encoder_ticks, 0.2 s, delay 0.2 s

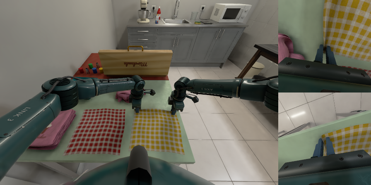R joints 83 35 -110 81 -92 65 -39, 509 -206 813, 0 0 -100, -100 7 0, 11. L joints 77 5 -102 60 85 -73 -37, 524 10 813, 0 0 -100, -100 7 0, 11. Torso joints 410. Base. Head 0 43. Camera 111 0 1344, 73 0 -68, 0 -100 0
2995,2449,791,2971,1005,2791,1606,11,2928,2106,887,2729,3019,1222,1623,11,410,0,0,2048,2047,2538

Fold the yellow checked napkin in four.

2993,2450,792,2969,1005,2787,1604,6,2926,2105,886,2726,3018,1224,1622,6,410,0,0,2048,2047,2538
